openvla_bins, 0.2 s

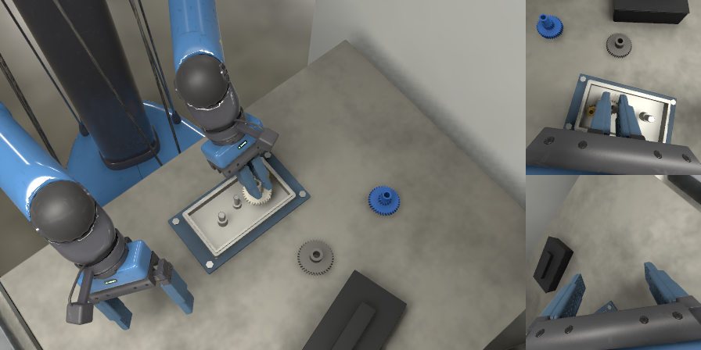R -158 197 851, 39 69 62, -92 29 26, 94. L -7 18 976, 36 69 63, -73 63 -27, 14. Base. Camera 981, 0 -41 -91

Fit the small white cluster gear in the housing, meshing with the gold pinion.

128 128 128 128 128 128 255 128 130 131 128 128 128 1 128 128 128
